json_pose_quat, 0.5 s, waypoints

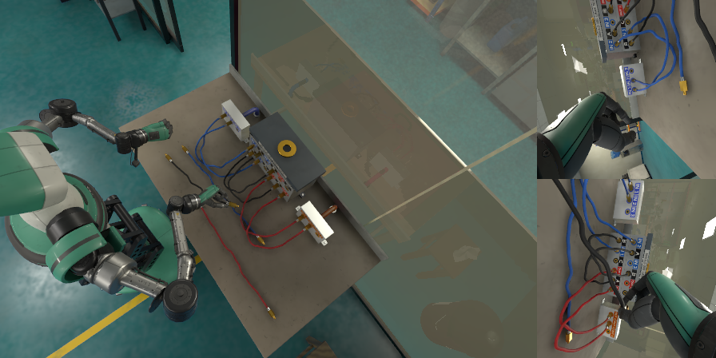R 462 -284 181, 43 -68 -59, 85 53 0, 0, tips 15 36 124, 16 58 125, 7 44 65, -10 43 57, -21 42 52. L 468 145 191, 52 62 -59, -76 65 0, 6, tips 15 -31 125, 16 -62 125, 7 -43 74, -10 -40 66, -21 -39 59. Base. Camera 279 -587 1354, 30 22 -93, 75 -66 9
{"right": {"position": [0.462, -0.284, 0.181], "rotation": [0.396, 0.433, 0.780, -0.218], "gripper": 0.000, "thumb": [0.015, 0.036, 0.124], "index": [0.016, 0.058, 0.125], "middle": [0.007, 0.044, 0.065], "ring": [-0.010, 0.043, 0.057], "little": [-0.021, 0.042, 0.052]}, "left": {"position": [0.468, 0.145, 0.191], "rotation": [0.411, -0.375, 0.808, 0.192], "gripper": 0.006, "thumb": [0.015, -0.031, 0.125], "index": [0.016, -0.062, 0.125], "middle": [0.007, -0.043, 0.074], "ring": [-0.010, -0.040, 0.066], "little": [-0.021, -0.039, 0.059]}, "base": [0.000, 0.000, 0.000]}

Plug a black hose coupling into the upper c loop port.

{"right": {"position": [0.462, -0.283, 0.181], "thumb": [0.016, 0.042, 0.122], "index": [0.017, 0.052, 0.123], "ring": [-0.010, 0.042, 0.056]}, "left": {"position": [0.467, 0.147, 0.191], "rotation": [0.412, -0.374, 0.809, 0.191], "gripper": 0.007, "thumb": [0.015, -0.031, 0.124], "middle": [0.006, -0.043, 0.073]}, "base": [-0.027, -0.050, -0.102]}
